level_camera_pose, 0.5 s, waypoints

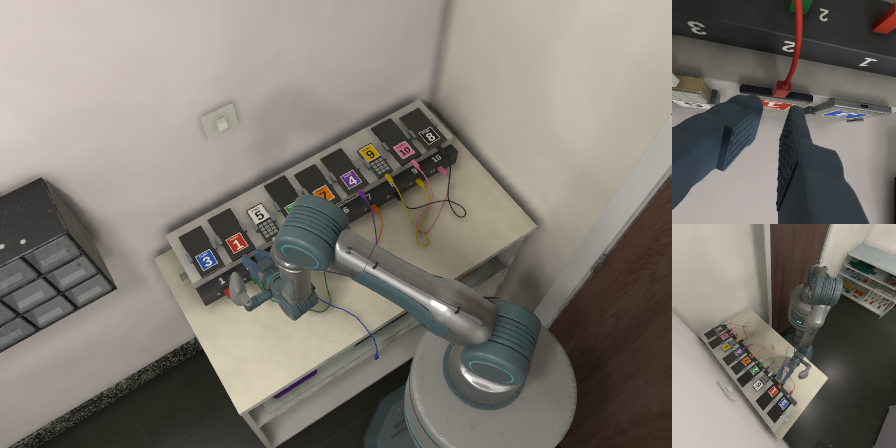R -271 1467 697, -57 51 64, -80 -15 -58, 18. Base. Camera 2403, -3 88 48, 100 3 0
R432867424443551564420485442018 B500500500

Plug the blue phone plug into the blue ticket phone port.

R455869407448575540425481437018
